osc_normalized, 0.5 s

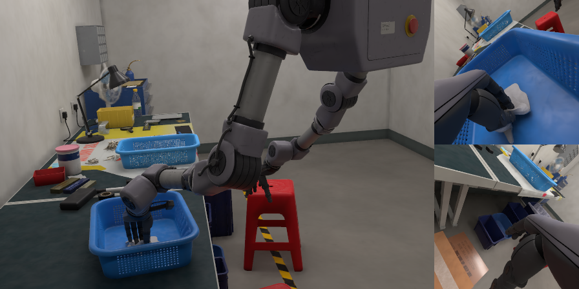R 589 -192 -20, 0 0 -100, 100 0 0, 96, tips 15 -12 123, 26 105 124, 5 106 125, -16 106 122, -40 102 103. L 453 373 33, 6 -3 -100, -92 38 -7, 4, tips 15 -37 125, 21 -54 126, 5 -58 125, -11 -51 122, -29 -52 110. Base. Camera -643 910 611, 78 -58 -24, -61 -79 -6

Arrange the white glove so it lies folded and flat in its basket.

[0.000, 0.000, 0.000, 0.000, 0.000, 0.000, -1.00, 0.000, 0.000, 0.000, 0.000, 0.000, 0.000, 0.000, 0.000, 0.000, 0.000, 0.000, 0.000, 0.000, 0.000, 0.000, 0.235, -0.076, 0.470, 0.000, 0.000, 0.000, 1.00, -0.001, 0.027, 0.009, 0.003, -0.015, 0.008, 0.000, -0.006, 0.004, -0.003, 0.008, 0.002, 0.002, 0.008, 0.000, 0.000, 0.000, 0.000]
